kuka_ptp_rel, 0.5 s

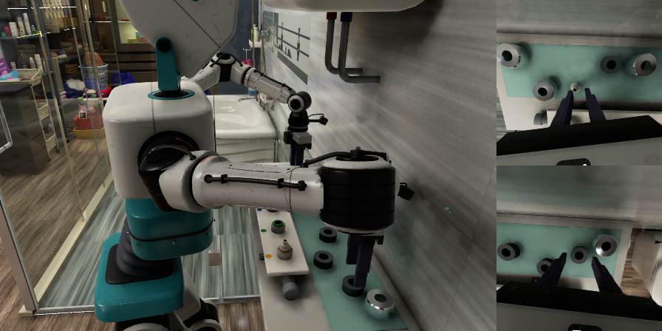R joints 108 49 -118 110 -83 72 -108, 433 -232 58, 0 1 -100, -27 -96 -1, 63. L joints 110 46 -122 98 102 -72 46, 479 262 63, -1 0 -100, 0 -100 0, 29. Torso joints 345. Base. Camera 40 -802 614, 22 88 -41, 97 -25 -1

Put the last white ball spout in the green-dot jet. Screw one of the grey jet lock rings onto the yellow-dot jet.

R: PTP_REL {A1 -0.01, A2 -0.06, A3 0.01, A4 -0.08, A5 0.03, A6 0.03, A7 -0.02}
L: PTP_REL {A1 -0.46, A2 0.00, A3 -0.59, A4 -2.41, A5 0.44, A6 0.42, A7 -2.51}
